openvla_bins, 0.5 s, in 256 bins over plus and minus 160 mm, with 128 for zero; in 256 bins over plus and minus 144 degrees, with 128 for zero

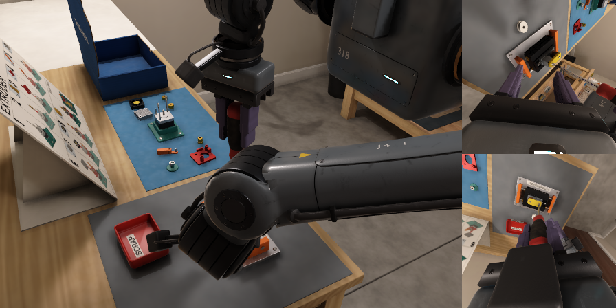R 9 -33 628, 0 80 60, 82 34 -45, 30. L 2 121 644, 8 14 99, 7 -99 14, 60. Base. Camera 595, 0 -80 -60

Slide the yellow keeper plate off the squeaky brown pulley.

127 127 129 128 172 161 1 128 128 128 128 128 128 162 128 128 128
